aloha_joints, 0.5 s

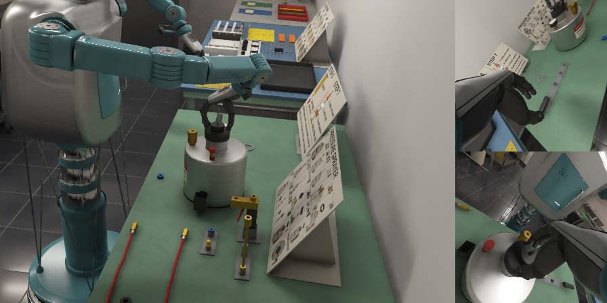R joints 91 5 -93 44 119 -105 -124, 489 -70 244, 0 0 -100, -97 26 0, 54, tips 15 12 124, 23 81 125, 7 81 125. L joints 51 112 -70 126 107 -27 -26, 332 419 248, 0 0 -100, -87 50 0, 40, tips 15 -19 124, 24 -74 125, 7 -75 125. Torso joints 324. Base. Camera 603 -1375 868, -5 88 -48, 99 9 6
[0.890, 1.958, -1.224, 2.204, 1.861, -0.466, -0.451, 0.41, 0.015, -0.019, 0.124, 0.024, -0.074, 0.125, 0.007, -0.075, 0.125, 1.585, 0.080, -1.626, 0.764, 2.081, -1.830, -2.156, 0.57, 0.015, 0.012, 0.124, 0.023, 0.081, 0.125, 0.007, 0.081, 0.125, 0.324, 0.000, 0.000, 0.000]

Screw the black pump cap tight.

[0.891, 1.958, -1.224, 2.204, 1.862, -0.466, -0.451, 0.42, 0.015, -0.019, 0.124, 0.024, -0.075, 0.125, 0.007, -0.075, 0.125, 1.584, 0.095, -1.619, 0.781, 2.086, -1.811, -2.118, 0.44, 0.015, 0.018, 0.124, 0.023, 0.075, 0.125, 0.007, 0.074, 0.125, 0.324, 0.000, 0.000, 0.000]
